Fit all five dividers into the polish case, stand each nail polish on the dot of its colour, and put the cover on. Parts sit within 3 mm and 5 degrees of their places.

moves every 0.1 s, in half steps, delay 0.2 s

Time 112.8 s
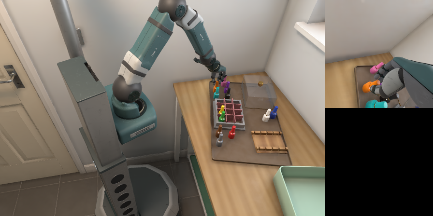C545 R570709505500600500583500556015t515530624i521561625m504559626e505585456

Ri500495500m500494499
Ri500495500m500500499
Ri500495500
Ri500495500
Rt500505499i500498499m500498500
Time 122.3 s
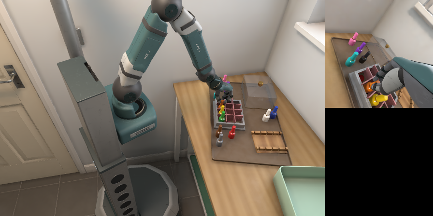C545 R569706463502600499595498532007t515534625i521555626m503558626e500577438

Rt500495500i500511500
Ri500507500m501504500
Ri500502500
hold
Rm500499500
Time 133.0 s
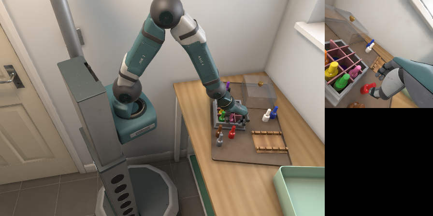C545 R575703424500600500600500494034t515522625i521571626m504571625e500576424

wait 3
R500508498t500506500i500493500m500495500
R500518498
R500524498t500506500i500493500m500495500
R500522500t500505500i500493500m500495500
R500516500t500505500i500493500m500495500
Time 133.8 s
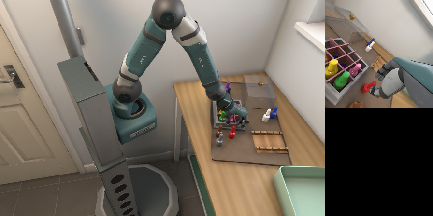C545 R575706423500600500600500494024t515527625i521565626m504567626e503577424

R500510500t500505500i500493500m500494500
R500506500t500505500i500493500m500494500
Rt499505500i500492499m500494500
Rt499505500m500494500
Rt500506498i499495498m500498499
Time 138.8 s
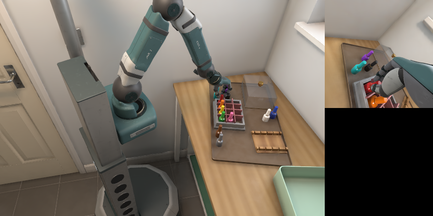C545 R570706474507600496589496545018t515530624i520561624m504566625e501578443

hold
hold
R503478503501500504500t500493501i500506500m500506500
R510460514500500506500
R525460543499498513500
R543476574496494517500t500498500
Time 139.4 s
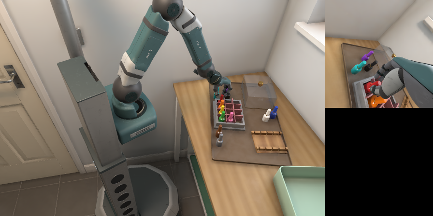C545 R570703474505600496589497545028t515525624i521568626m504568626e498576442

R554492594497492519500
R555502598496494517500
R549510591496494516500
R543518580495496514500
R528520555497500511500
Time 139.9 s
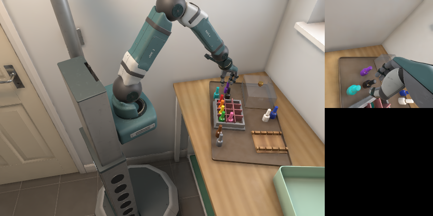C545 R582699494491599492586512549034t515522625i521571626m504571626e508585452

R516518529498502509500
R505510511
R501504506
R500502502500500500500
hold
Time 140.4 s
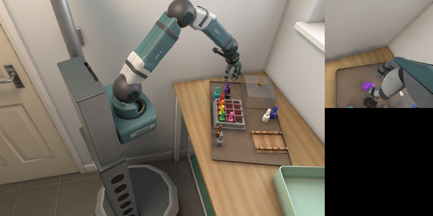C545 R587703504482598490585521549034t515522625i521571626m504571626e513592457

hold
hold
hold
R495500497
R492500492
R492498492
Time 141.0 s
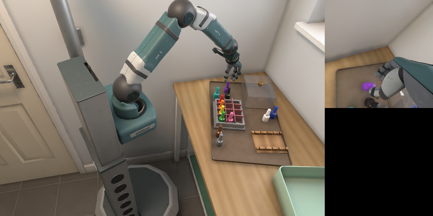C545 R587704504482598490585521549034t515522625i521571626m504571626e513591457

hold
hold
hold
R500500498
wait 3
R500508500t500506500i500494500m500494500
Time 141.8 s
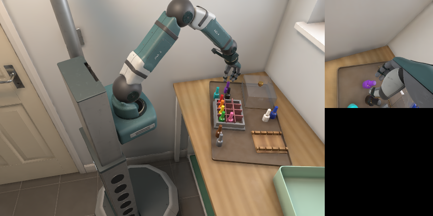C545 R585703503482598490585521549034t515522625i521571626m504571626e513591456

R498518500
R500524500t500506500i500494500m500494500
R500524500t500505500i500493500m500494500
R500516500t500505500i500494500m500494500
R500510500t500504500i500493500m500494500
Rt500505500i500493500m500494500
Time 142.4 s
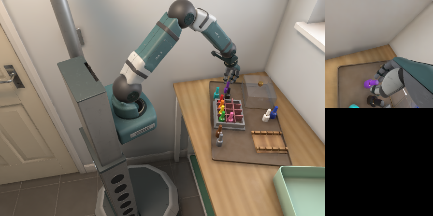C545 R585708503482598489585521549018t515530625i521562626m504563626e514593457

R500502500t500505500i500493500m500494500
Rt500501499i500497499m500499499
Rt500507497i499495497m501498498
Rt501514495i499492496m501497497
Rt501517494i499491496m501495498
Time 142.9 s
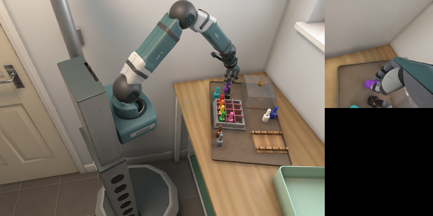C545 R585709503482598490585521549009t515532625i522555626m504557626e515593457

Rt501513496i499492497
Rt501510497i499494498m500496498
R500496498
R499468496
R499436494
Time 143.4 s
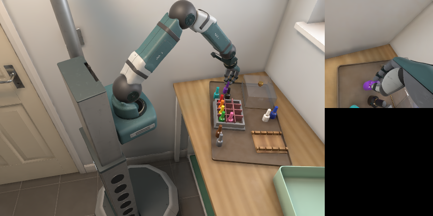C545 R585709503482598490585521549006t516535624i521555625m504558625e515593457

R496410483501502498500
R494400467501504496500
R491400447501508496500t501511497i500492497m500495498
R489412431501510498500t501512496i500491497
R489430414501512498500t501514495i499490496m501494497
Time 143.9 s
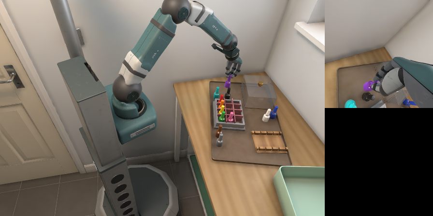C545 R584690498484598491586518548006t516535624i521555625m504557625e504581449

R488448402501514496500i499491497
R487470390501518496500t501513496i499492497
R486490386499520496500
R486518388499520496500
R488542396499518496500
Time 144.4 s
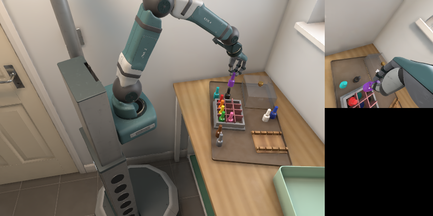C545 R581675474487599494592514536005t516536624i521554625m504558625e491572436

R489564416499514494500
R493574438499510494500
R495566464
R498548484
R501522496t500508498i499495498m500495498
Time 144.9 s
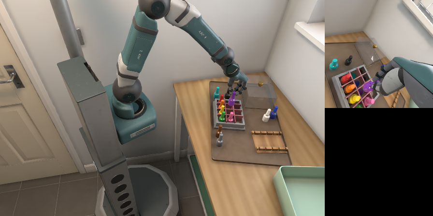C545 R578689453491599495597510523005t516536624i521554625m504558625e494573433

R500506498
Rt501509497
hold
R500504500
R500518500501504498500
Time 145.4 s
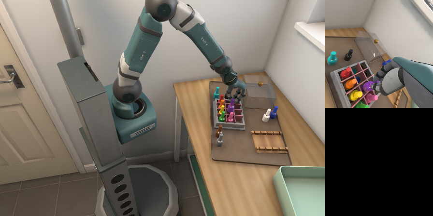C545 R578693452491599495597510523005t516536624i521554625m504558625e496574433

R500536500503506497500
R500548500
R500548500
R500536500
R500522500
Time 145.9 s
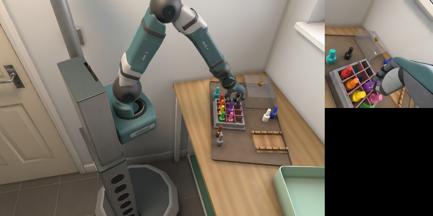C545 R578701452492600497597508521005t516536624i521554625m504558625e502577434

R500510500
hold
hold
Rt500506498i500496498m500496498
Rt500502499i500499499m500499499
Rt500499500i500501500m500501500
